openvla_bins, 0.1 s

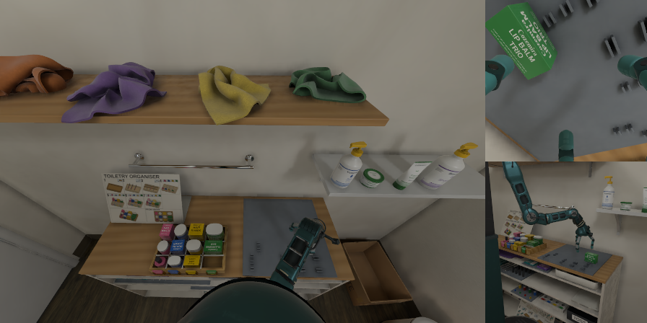R 296 359 787, -1 63 78, -88 36 -30, 114, tips 0 -65 153, 56 32 153, -57 33 153. Base. Head 8 44. Camera 924, 0 -72 -69

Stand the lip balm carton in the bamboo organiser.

143 130 133 128 128 128 196 128 128 128 128 128 128 128 128 128 128 128 128 128 128
